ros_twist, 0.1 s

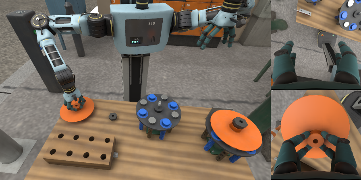R 260 -418 791, 0 1 -100, -50 87 0, 25, tips 19 -21 130, 19 20 131, -19 15 129, -19 -16 129. L 329 270 1162, 0 0 -100, 0 -100 0, 112, tips 19 66 131, 19 -66 131, -19 -66 131, -19 66 131. Base. Camera 845 -198 1441, -70 15 -69, 19 98 2

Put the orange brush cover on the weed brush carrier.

right_twist: {linear: {x: 0.076, y: 0.180, z: 0.152}, angular: {x: 0.00, y: 0.00, z: 0.00}}
right_gripper: {position: 0.010}
right_thumb: {thumb_x: -0.001, thumb_y: 0.019, thumb_z: -0.002}
right_index: {index_x: 0.000, index_y: -0.030, index_z: -0.020}
right_middle: {middle_x: 0.000, middle_y: -0.029, middle_z: -0.010}
right_ring: {ring_x: 0.000, ring_y: 0.030, ring_z: -0.011}
left_twist: {linear: {x: 0.000, y: 0.000, z: 0.000}, angular: {x: 0.00, y: 0.00, z: 0.00}}
left_gripper: {position: 0.112}
left_thumb: {thumb_x: 0.000, thumb_y: 0.000, thumb_z: 0.000}
left_index: {index_x: 0.000, index_y: 0.000, index_z: 0.000}
left_middle: {middle_x: 0.000, middle_y: 0.000, middle_z: 0.000}
left_ring: {ring_x: 0.000, ring_y: 0.000, ring_z: 0.000}
cmd_vel: {linear: {x: 0.000, y: 0.000}, angular: {z: 0.00}}
